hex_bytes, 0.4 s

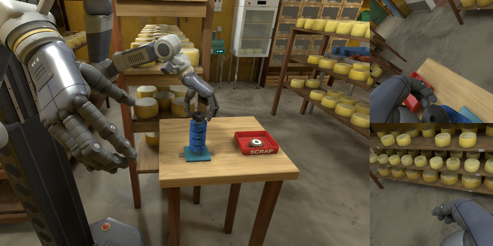R -81 152 270, 63 73 28, 16 23 -96, 96, tips 15 -12 123, 21 106 124, 4 106 125, -13 107 122, -28 104 102. L 55 318 639, -2 100 0, -97 -2 24, 55, tips 16 -11 124, 25 -80 126, 7 -81 125, -10 -42 58, -22 -41 52. Base. Camera 485, 1 48 88, 100 -2 0

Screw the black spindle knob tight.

80080080080080080000080080080080080080080080080080080080080080080079078C7FE8087F67F25EC7F77E380380080080080181080180280683D7FC803822800800800
